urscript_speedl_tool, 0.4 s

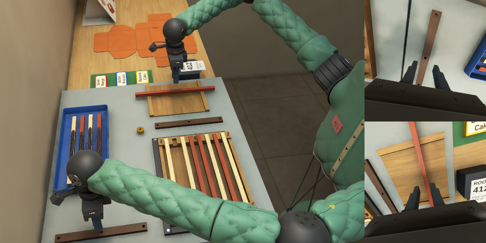R -24 876 1244, 0 100 -1, -15 1 99, 28. L -226 889 596, 0 100 0, -17 0 99, 40. Camera 966, 0 67 75, 100 0 0

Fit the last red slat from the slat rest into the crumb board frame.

speedl(in_tool([0.001, 0.001, 0.122, -0.02, -0.01, 0.00]), a=5) # right
rq_move(190) # right
speedl(in_tool([-0.001, 0.000, -0.001, 0.00, 0.00, 0.00]), a=5) # left
rq_move(163) # left
